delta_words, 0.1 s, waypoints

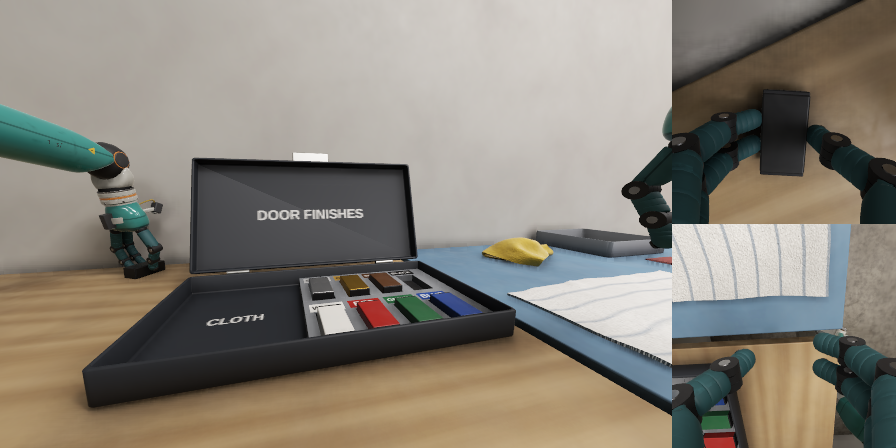R 342 40 192, -1 100 0, 21 0 -98, 46, tips 0 -32 146, 12 31 147, -12 31 147. L -455 164 514, 5 98 21, 97 1 -25, 34, tips 0 26 145, 12 -25 146, -12 -25 147. Base. Camera 191, 0 14 99, 100 0 0

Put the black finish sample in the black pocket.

R right 0 open 1t500500500i500500500m500500500 L up 8 ccw 1 close 17t500486495i500511497m500511497 B500500500
